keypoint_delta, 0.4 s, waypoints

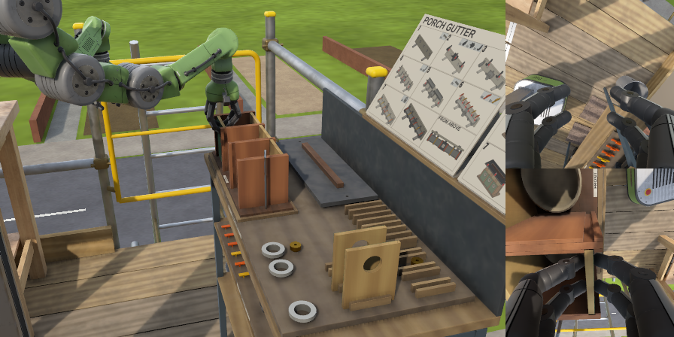R -102 529 1415, -5 98 18, -97 -1 -23, 6, tips 18 -11 146, 18 11 147, -18 11 147, -18 -11 147. L -525 551 1721, 0 100 0, 75 0 66, 46, tips 18 31 146, 18 -31 147, -18 -31 147, -18 31 147. Base. Camera 685, -1 43 90, 100 2 0

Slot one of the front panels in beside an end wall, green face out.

R512462484515500500483498500t500491501i500510500m500508500r500491500 L500500501t500500500i500500500m500500500r500500500 B500500500
